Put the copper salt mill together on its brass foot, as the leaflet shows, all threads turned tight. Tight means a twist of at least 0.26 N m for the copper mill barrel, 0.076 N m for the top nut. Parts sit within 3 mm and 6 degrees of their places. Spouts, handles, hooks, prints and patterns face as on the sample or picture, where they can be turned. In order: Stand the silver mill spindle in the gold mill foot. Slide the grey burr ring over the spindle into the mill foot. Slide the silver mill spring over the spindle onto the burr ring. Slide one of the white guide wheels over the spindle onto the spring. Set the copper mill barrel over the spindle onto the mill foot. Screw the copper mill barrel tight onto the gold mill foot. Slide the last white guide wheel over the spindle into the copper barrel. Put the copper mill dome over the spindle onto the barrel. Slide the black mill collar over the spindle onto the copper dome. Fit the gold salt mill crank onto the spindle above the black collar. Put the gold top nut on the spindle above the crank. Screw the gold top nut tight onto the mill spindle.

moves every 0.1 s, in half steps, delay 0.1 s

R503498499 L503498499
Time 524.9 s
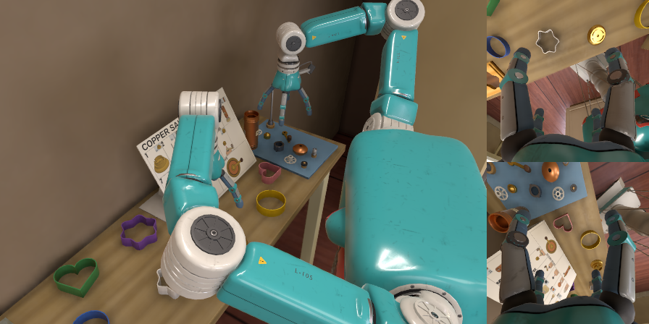C538 R533657515500600500481500402126t500427623i572500623m500572623r428500623e604591520 L483650410500600499518501598126t500573623i573500623m500427623r427500623e490607339

R503492499e500490496 L503490499
R503476499e499468490 L503476499e499490502
R500460500e499450487 L501460498e498480503
R500454500e499444487 L501456498e499472502
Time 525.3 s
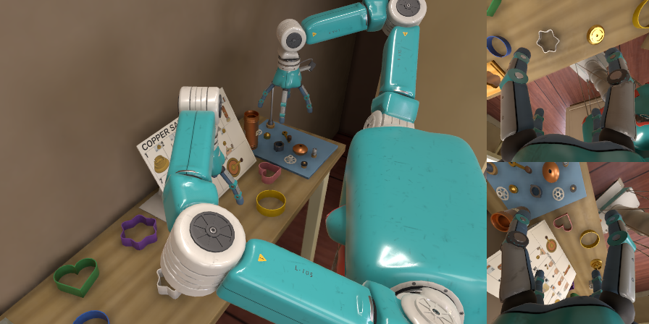C538 R533654515501600500481500402126t500427623i572500623m500572623r428500623e604588519 L483646410500600499518501598126t500573623i573500623m500427623r427500623e490605339

R501458498e499444487 L500458500e499470502
R503468499e498452489 L500468500e499478502
Re496470491 Le497492501
R500496500
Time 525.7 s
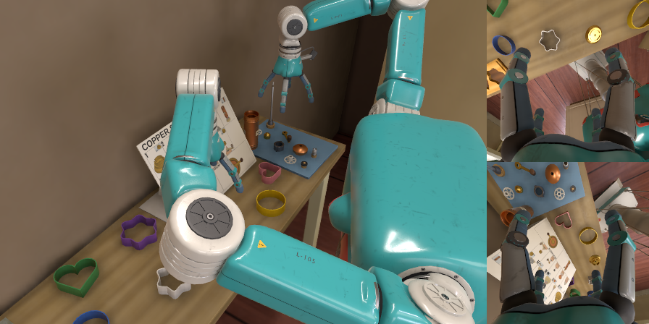C538 R533646515500600500481500402126t500427623i572500623m500572623r428500623e603575516 L483639410500600499518501598126t500573623i573500623m500427623r427500623e490599339

hold
hold
hold
B501500499
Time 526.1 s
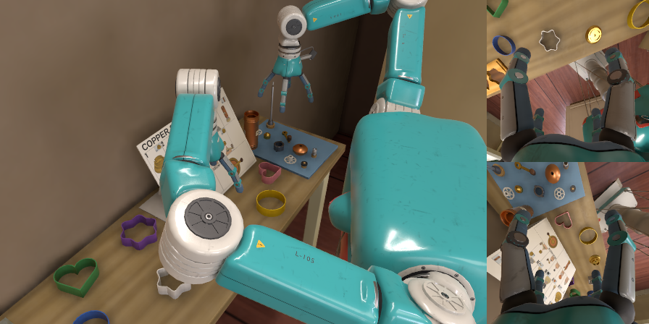C538 R533646515501600500481500402126t500427623i572500623m500572623r428500623e603575515 L483639410500600499518501598126t500573623i573500623m500427623r427500623e490600339

B507500489
B516500472
R499500502 L498500503 B525499455
B530498446
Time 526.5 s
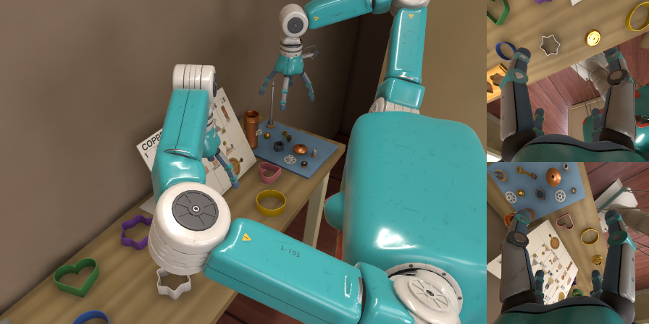C538 R535646519500600500474500403126t500427623i572500623m500572623r428500623e605575515 L478639418500600499525501597126t500573623i573500623m500427623r427500623e480599347

B528498450
B520496468
B510495493
R503496497 L504494495
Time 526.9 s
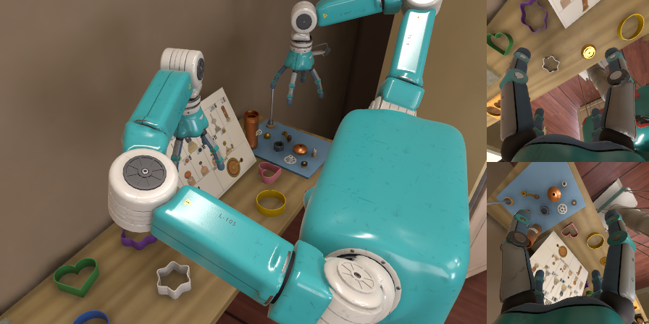C538 R541646525501600500463500407126t500427623i572500623m500572623r428500623e611575513 L473639431500600499536501593126t500573623i573500623m500427623r427500623e467599361

hold
hold
hold
hold
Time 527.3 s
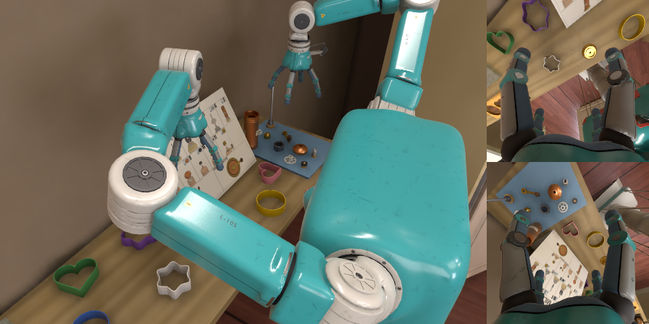C538 R540646525500600500464500407126t500427623i572500623m500572623r428500623e609575513 L473639430500600499535501594126t500573623i573500623m500427623r427500623e467599360

hold
L503498499
hold
hold
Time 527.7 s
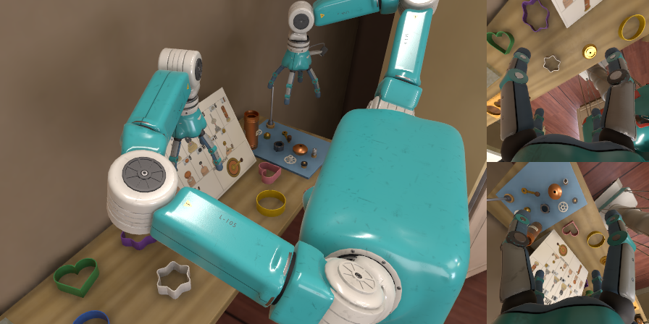C538 R540646525500600500464500407126t500427623i572500623m500572623r428500623e609575513 L473639430500600499535501594126t500573623i573500623m500427623r427500623e467599360

B500500500
L503500499501498498500
L507506499503496493500
L512516496506490485500e490512483
